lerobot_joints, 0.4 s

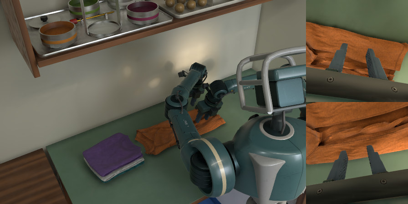R joints 94 22 -96 102 -105 73 -105, 487 -8 80, 32 15 -94, 14 -98 -11, 39. L joints 91 -5 -94 43 -98 87 56, 608 1 81, 17 13 -98, 14 -98 -10, 38. Torso joints 312. Base. Camera -568 614 1075, 76 -28 -59, -37 -93 -4
{"right_j1.pos": 93.7, "right_j2.pos": 22.3, "right_j3.pos": -96.5, "right_j4.pos": 101.5, "right_j5.pos": -104.9, "right_j6.pos": 72.8, "right_j7.pos": -104.9, "right_grip.pos": 35, "left_j1.pos": 91.5, "left_j2.pos": -4.8, "left_j3.pos": -94.5, "left_j4.pos": 43.1, "left_j5.pos": -97.6, "left_j6.pos": 87.0, "left_j7.pos": 55.9, "left_grip.pos": 35, "t1.pos": 311.7, "forward.pos": 0.0, "left.pos": 0.0, "turn_left.pos": 0.0}

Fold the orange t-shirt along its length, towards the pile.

{"right_j1.pos": 93.6, "right_j2.pos": 22.3, "right_j3.pos": -96.5, "right_j4.pos": 101.4, "right_j5.pos": -104.8, "right_j6.pos": 72.8, "right_j7.pos": -105.0, "right_grip.pos": 35, "left_j1.pos": 91.5, "left_j2.pos": -4.9, "left_j3.pos": -94.5, "left_j4.pos": 42.8, "left_j5.pos": -97.6, "left_j6.pos": 87.0, "left_j7.pos": 55.8, "left_grip.pos": 35, "t1.pos": 311.7, "forward.pos": 9.3, "left.pos": -63.2, "turn_left.pos": 0.0}
